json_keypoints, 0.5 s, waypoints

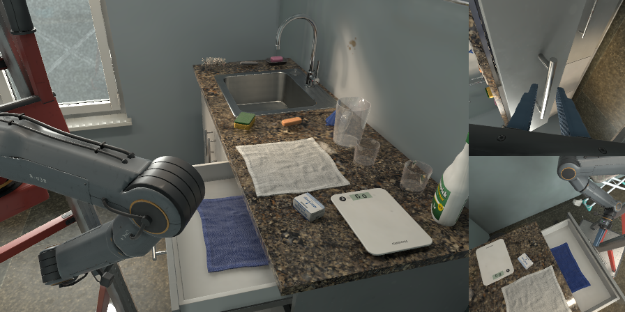R 90 282 817, -5 88 -48, -34 -47 -82, 34. Camera 764 -89 1596, -56 63 -55, 75 66 0
{"arm": {"points": [96.3, 177.1, 874.6, 99.1, 294.8, 839.3, 81.1, 269.9, 795.4]}}

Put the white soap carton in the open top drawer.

{"arm": {"points": [171.6, 165.0, 938.7, 140.4, 279.9, 908.3, 122.7, 251.6, 866.4]}}
